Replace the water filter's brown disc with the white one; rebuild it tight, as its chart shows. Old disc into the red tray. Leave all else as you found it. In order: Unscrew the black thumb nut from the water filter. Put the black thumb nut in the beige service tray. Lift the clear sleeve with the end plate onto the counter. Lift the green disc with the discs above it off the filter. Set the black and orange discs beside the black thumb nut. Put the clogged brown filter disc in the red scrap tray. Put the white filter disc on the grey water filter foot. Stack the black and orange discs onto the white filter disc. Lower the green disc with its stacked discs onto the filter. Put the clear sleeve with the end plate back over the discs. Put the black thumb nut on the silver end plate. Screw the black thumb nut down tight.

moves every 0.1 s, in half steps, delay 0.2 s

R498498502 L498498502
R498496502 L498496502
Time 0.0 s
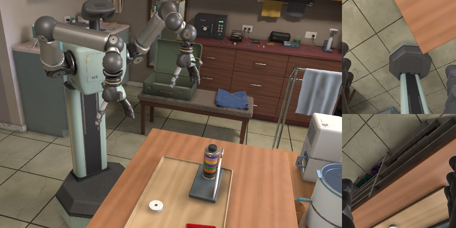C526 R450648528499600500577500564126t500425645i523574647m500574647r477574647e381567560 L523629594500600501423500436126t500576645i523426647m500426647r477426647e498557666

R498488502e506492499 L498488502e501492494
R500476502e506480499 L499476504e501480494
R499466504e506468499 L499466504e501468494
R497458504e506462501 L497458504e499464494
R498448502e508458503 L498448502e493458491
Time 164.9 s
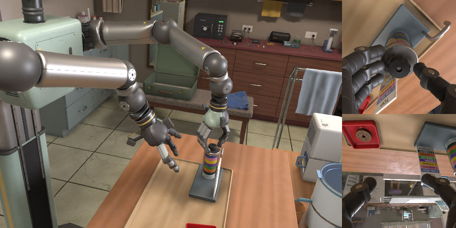C526 R510636445556583499501500600062t500459645i523603629m500539647r477602629e426549390 L547650492500600500591500542039t500529645i523473646m500472646r477472647e497559545

L496498501500396500500e499508494
L497500504500396500500e497500491
L498498502500396500500e497502491
L496498501500394500500e498502489
L496498501500392500500e497502491
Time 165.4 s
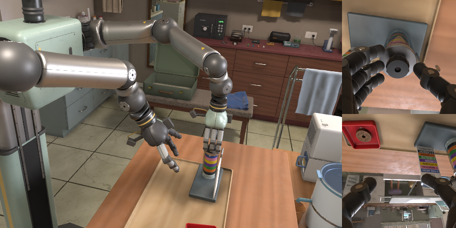C526 R510636445556583499501500600062t500459645i523603629m500539647r477602629e426549390 L547650493500600500505500600039t500529645i523473646m500472646r477472647e497559545

L498498502498394500500e499506492
L498498502498396500500e501508496
L497498504500396500500e499504494
L497498504500394500500
L496498501500396500500
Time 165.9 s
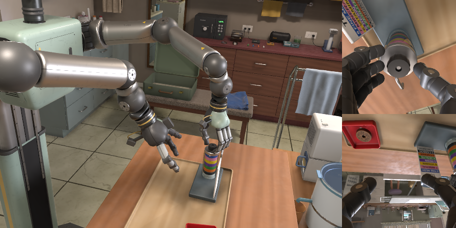C526 R510636445557582499501500600062t500459645i523603629m500539647r477602629e426549390 L547650492500600500424500565039t500529645i523473646m500472646r477472647e497559545

L495500503500412502500e501518494
L495500503500432500500
L497498504500462500500
hold
hold
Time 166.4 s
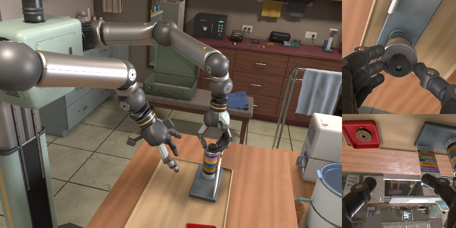C526 R510636445556583499501500600062t500459645i523603629m500539647r477602629e426549390 L547650492500600500401500485039t500529645i523473646m500472646r477472647e498561545

hold
L496500501t500497500i500503500m500502500r500504499
Lt500495500i500504500m500504500r500506499
L496500501i500504500r500505500
L498500502500504500500t500495500i500504500m500504500r500504500
L498498502500524500500t500496500i500504500m500504500r500504500
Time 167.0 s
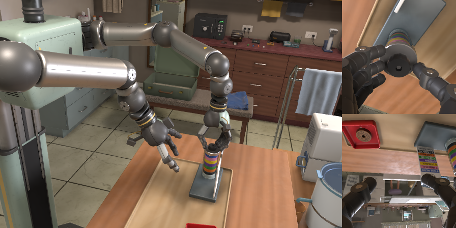C526 R510636445557583499501500600062t500459645i523603629m500539647r477602629e426549390 L547650492500600500402500480034t500526645i523475646m500475646r477476646e498562545

L496498501500548498500t500499500i500504500r500503500
L496498501500576498500t500496499i500501500m500501500
L495498503500596500500t500486495i500505498m500506498r500505498
L496498501500602500500t500478491i500509497m500511497r500510497e494480489
L498498502500604500500t500478491i500510497m500513496r500510497
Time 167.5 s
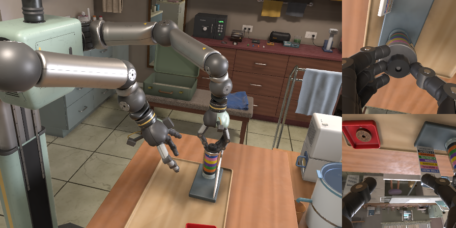C526 R510636445556583499501500600062t500459645i523603629m500539647r477602629e426549390 L547651492500600500401500516029t500523645i523480646m500477646r477480646e498561545

L500496500498608500500t500481492m500515496
L500496498498606500500t500485495i500503500m500513497
L500496498500606500500t500490497i500499501m500511498r500499501
L498496498500606498500t500493498i500496502m500510498r500496502e496498485
L498496498500606498500t500496499i500495502m500508499r500495502e499508492
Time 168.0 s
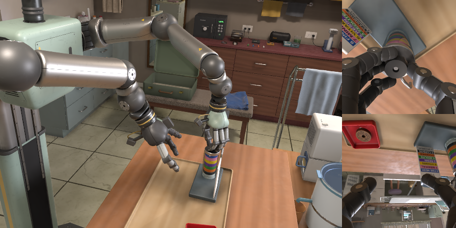C526 R510636445557583499501500600062t500459645i523603629m500539647r477602629e427549390 L547651493500600500467500594025t500518644i523489644m500475647r477491643e496554544

L496498497500606500500t500498499i500495501m500507498r500495501e500510490
L496498497500606500500t500499499i500496501m500506499r500495501
L496498499500608500500t500499500i500497501m500505499e498506488
L496496501500606500500e500510490
L496498501500604500500t500496499m500505498e501512494
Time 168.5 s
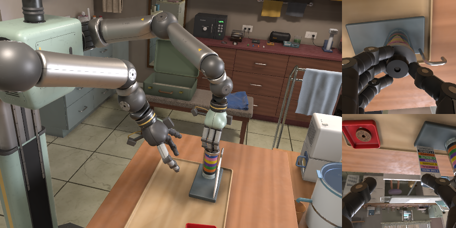C526 R510636445556583499501500600062t500459645i523603629m500539647r477602629e426549390 L548651493500600500554500584027t500521645i523484646m500476647r477485645e496553544

L496498501500606498500e500506490
L496498501500606500500t500495499m500505499r500500501e498504489
L496496501500608500500e498504488
L496498501500606500500i500501500r500501500e499508492
L495498503500606498500m500504499e499504492
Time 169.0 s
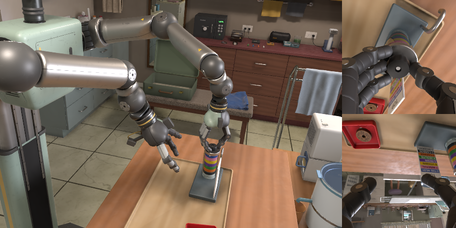C526 R510636445556583499501500600062t500459645i523603629m500539647r477602629e426549390 L548651492500600500600500501027t500522645i523482646m500477647r477483646e496554543

L495498503500606498500t500496499i500499500r500500499e499506492
L495498503500606500500t500497499m500503499r500499500e500508490
L497498504500608500500e500506490
L497498504500606500500t500498499e500508490
L495498503500604500500e499508492
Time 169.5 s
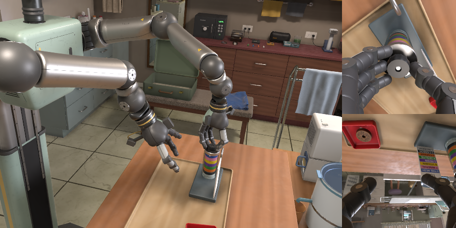C526 R510636445557582499501500600062t500459645i523603629m500539647r477602629e426549390 L547650492500600500545500411027t500522645i523482646m500477647r477483646e496554543

L497498504500606498500t500497499
L498498502500608498500t500495499i500501500m500504499e497500491
L496496501500608500500t500493498m500505499r500501500
L498498502500602500500
L498498502500586500500
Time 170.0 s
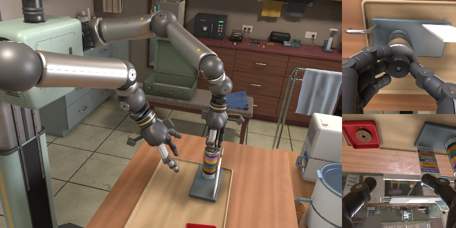C526 R510636445557583499501500600062t500459645i523603629m500539647r477602629e426549390 L547650492500600500459500409027t500523645i523481646m500477647r477483646e496553543

L497496504500568500500t500496499m500504499
L497496504500538500500t500497499r500499500
L500498502i500499500
L498498502498502500500t500498499m500503499
hold
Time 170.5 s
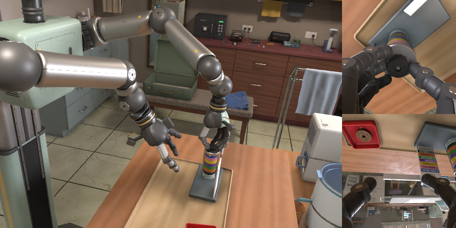C526 R510636445557582499501500600062t500459645i523603629m500539647r477602629e426549390 L547650492500600500409500458027t500522645i523482646m500477647r477483646e494549542

Lt500496499m500504499
Lt500496499m500503499
L498496502t500499500m500501500
L498494502500496500500t500501500m500499500
L498494502500476500500i500499500r500499500
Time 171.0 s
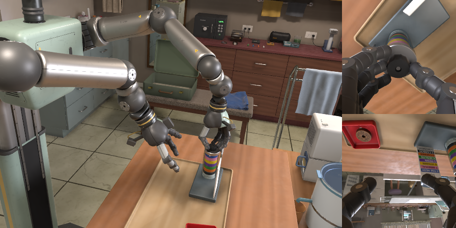C526 R510636445556583499501500600062t500459645i523603629m500539647r477602629e426549390 L547651492500600500409500459028t500522645i523481646m500477647r477482646e494549542

L498496502500450500500t500501500m500499500r500498500
L497500504500422500500t500502500i500498500m500499500r500498500
L499500504500404500500t500504500i500496500m500497500r500496500
L497500504500394500500t500506500i500492500m500494500r500492500
L495498503500394500500m500496499
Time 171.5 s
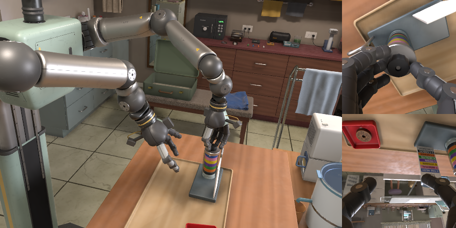C526 R510636445557582499501500600062t500459645i523603629m500539647r477602629e426549390 L547650492500600500436500423031t500525645i523480646m500475647r477481646e495551543

L495498503500394502500t500503499m500499499
L497498504500394502500
L495500503500396500500m500501500e502520488
L496500501500394500500e500508490
L496498501500394500500e498506486
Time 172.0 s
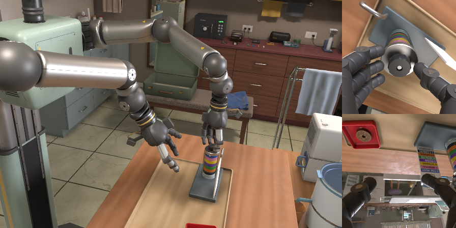C526 R510636445557583499501500600062t500459645i523603629m500539647r477602629e426549390 L547650492500600500530500405040t500529645i523473646m500472646r477473646e497558545

L498498502500392500500e498506488
L496498501500392500500e498504488
L496498501500396500500
L498498502500392500500e499508492
L497500504500394500500e498500489
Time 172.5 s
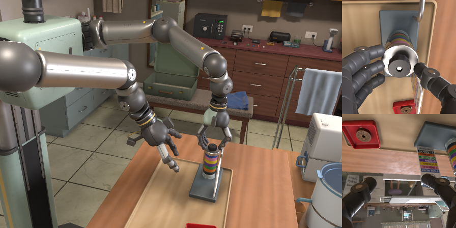C526 R510636445557583499501500600062t500459645i523603629m500539647r477602629e426549390 L547650492500600500597500475040t500530645i523472646m500472646r477473646e497558545

L498498502500394500500e497500491
L496498501500396500500e498504488
L496498501500394500500e498504488
L497498504500394500500e499506494
L497498504500396500500e499506494
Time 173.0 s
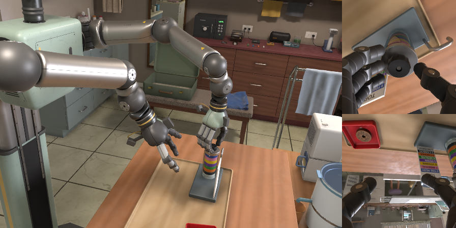C526 R510636445557583499501500600062t500459645i523603629m500539647r477602629e426549390 L547650492500600500573500568040t500530645i523472646m500472646r477473646e497558544

L497498504500394500500e499508492
L496498501500394500500e498502489
L496500501500392500500
L498498502500394500500e499508494
L497500504500394500500e497500491
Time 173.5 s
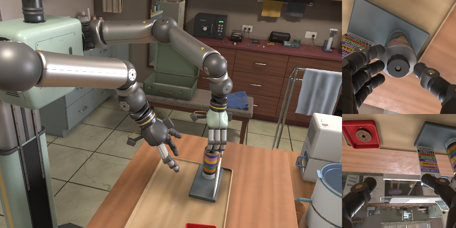C526 R510636445557583499501500600062t500459645i523603629m500539647r477602629e426549390 L547650492500600500482500598040t500530645i523472646m500472646r477473646e497558544

L498498502500396500500e497498493
L496498501500396500500e499506494
L496498501500394500500e499506494
L497500504500396500500
L497498504500412500500
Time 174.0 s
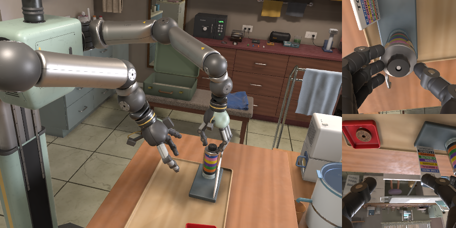C526 R510636445557582499501500600062t500459645i523603629m500539647r477602629e426549390 L547650492500600500407500537040t500530645i523472646m500472646r477473646e497559544

L495498503500432500500
L496498501500462500500
hold
hold
hold
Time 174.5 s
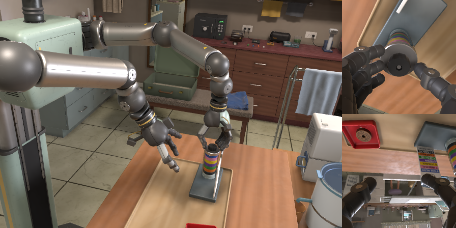C526 R510636445556583499501500600062t500459645i523603629m500539647r477602629e426549390 L547650492500600500403500476040t500530645i523472646m500472646r477473646e498562545

hold
L497500504t500497500i500503500m500503500r500503500
L497502504t500494500i500505500m500505500r500504500
Lt500494500r500504500
L495498503500504500500i500505500m500505500r500504500
L496498501500522500500t500496500i500505500m500505500r500504500e497492495
L498498502498546500500t500496500m500499500r500504500
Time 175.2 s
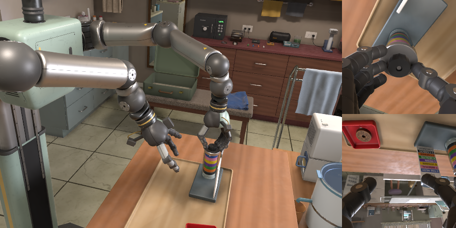C526 R510636445556583499501500600062t500459645i523603629m500539647r477602629e426549390 L547650492500600500403500477031t500525645i523477646m500477646r477477646e498562545

L498498502500570500500t500495498i500502499m500503499r500501499
L498498502500588500500t500484494i500507498m500509497r500506498
L498498502500596498500t500474488i500512495m500515495r500511496
L498496502498600498500t500475488m500516495r500511496e494476489
L500496500498600500500t500476489i500508497m500518494r500509497
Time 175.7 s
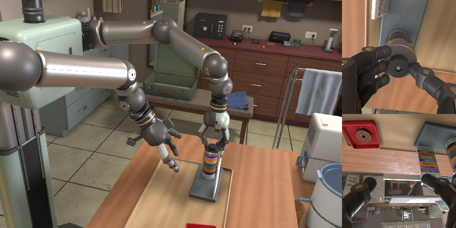C526 R510636445557582499501500600062t500459645i523603629m500539647r477602629e426549390 L547651492499600500404499526026t500521644i523482646m500477646r477481645e497559544

L500496498500598500500t500480491i500503499m500520494r500504499
L500496498500600500500t500482493i500501501m500519495r500500501e496500485
L498496498500598500500t500485494i500499501m500515496r500497502e499508492
L498496498500598500500t500487495i500498501m500514496r500496502e499508492
L496496497500600500500t500489496i500497501m500513497r500496502
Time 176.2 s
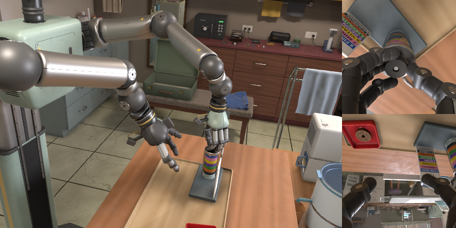C526 R510636445556583499501500600062t500459645i523603629m500539647r477602629e427549390 L547651493500600500464500593025t500518643i523491642m500476647r477492642e496554544

L494496497500600500500t500491497i500496501m500512497r500496501e498504489
L494496497500598498500t500493498m500511498r500497501
L494496499500600500500t500493498i500497501m500512497r500497501e500510490
L492496499500598500500i500498501
L494498501500582500500m500511497e500508490
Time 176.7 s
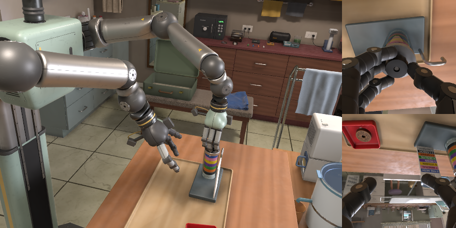C526 R510636445556583499501500600062t500459645i523603629m500539647r477602629e426549390 L548651493500600500553500585026t500519644i523488644m500476647r477487644e496553544

L494498501500562500500t500493497m500510497
L493498503500536500500t500493498i500499501m500509498e499508492
Lt500494498i500498501r500499501
L493498503
Lm500508498r500499500
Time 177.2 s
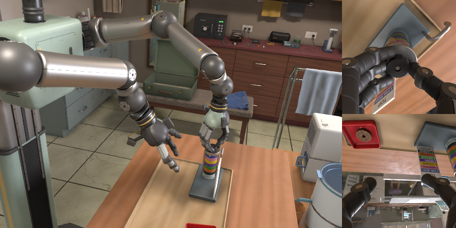C526 R510636445556583499501500600062t500459645i523603629m500539647r477602629e426549390 L548651492500600500595500532026t500521645i523486645m500477647r477485645e496554544

L493498503500502500500t500494498r500499500
L493498503500520500500m500507498
L493498503500544500500e500508488
L495498503500570500500t500493498m500508498e502514490
L495498503500588500500e499508492
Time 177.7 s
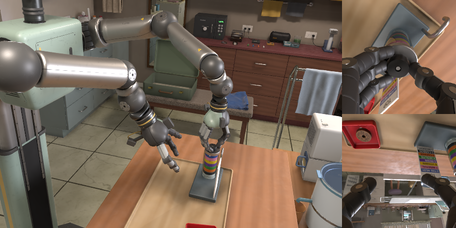C526 R510636445556583499501500600062t500459645i523603629m500539647r477602629e426549390 L548650492500600500598500521026t500522645i523485646m500477647r477484646e496553544

L495498505500594498500t500491497i500501499m500509497r500501499e500506490
L495498505500596498500e499504492
L495498505500596500500i500501500r500501500e500506490
L495498505500596500500t500490497i500501500r500501500e500506490
L495498505500598500500t500489496m500509497e499508492
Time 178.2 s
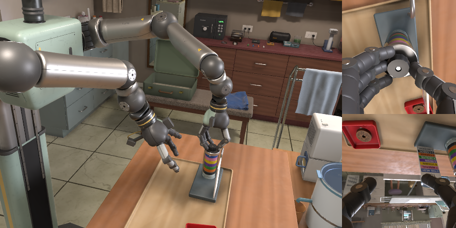C526 R510636445557582499501500600062t500459645i523603629m500539647r477602629e426549390 L547651492500600500576500435026t500522645i523486645m500478647r477485645e496554544

L497498506500598498500t500489497e499506492
L497498506500596498500t500490497e500506490
L497496506500592500500e499506492
L497498506500580500500t500491497e500508490
L497498506500564498500t500492497e501510492
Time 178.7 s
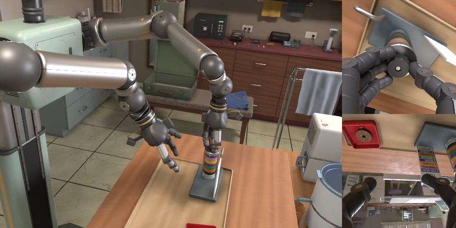C526 R510636445557582499501500600062t500459645i523603629m500539647r477602629e426549390 L547651492500600500495500400026t500521645i523486645m500478647r477485645e496554544

L497496506500534498500t500492498i500499501m500508498
L499498506500510500500r500499501
L499498506500502500500r500499500
Lt500492498
L497498506500504500500
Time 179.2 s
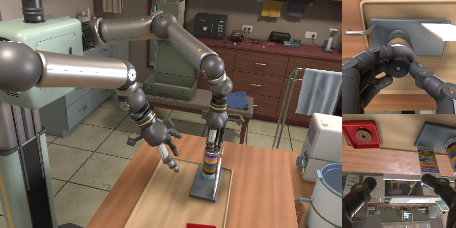C526 R510636445557582499501500600062t500459645i523603629m500539647r477602629e426549390 L547651492500600500465500406026t500522645i523485646m500478647r477485646e496554544

L497498506500522500500t500488496i500503499m500510497r500502500
L497498504500544500500t500487496m500511497
L497498504500568498500t500487495i500503499r500503499
L497498504500586498500t500488496
L497498504500580500500t500489496i500500499m500511497r500501500
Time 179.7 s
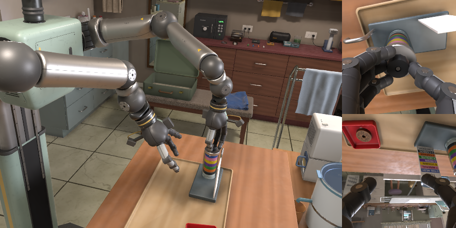C526 R510636445556583499501500600062t500459645i523603629m500539647r477602629e426549390 L547651492500600500444500417026t500521645i523487645m500477647r477486645e496553543

L497498506502562500500t500490497i500499500r500499501
L497498508500536500500t500492497
Lm500511497
Lr500499500
Lm500510497
